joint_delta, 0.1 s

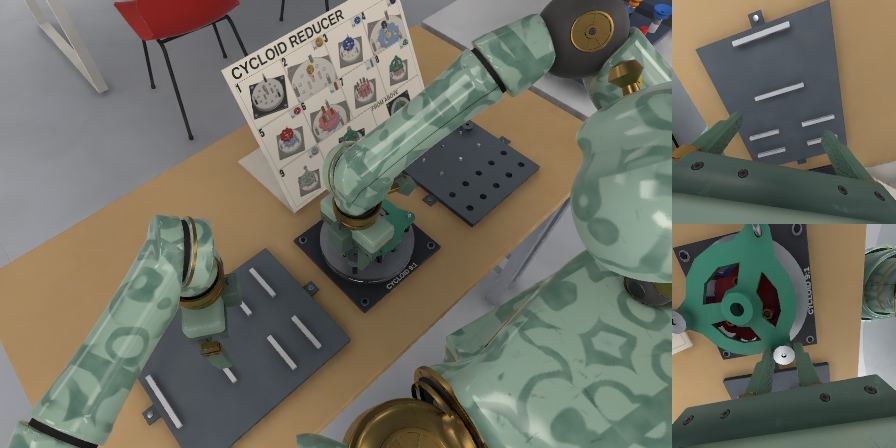R joints 135 -17 -124 90 150 -63 172, 393 109 90, 0 0 -100, -96 -26 0, 28. L joints 111 80 -96 130 -123 112 85, 376 347 116, 1 0 -100, 96 -29 1, 110. Torso joints 272. Base. Camera 66 308 754, 50 -25 -83, -48 -88 -2

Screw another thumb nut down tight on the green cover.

R500501500500501499500514 B500500500
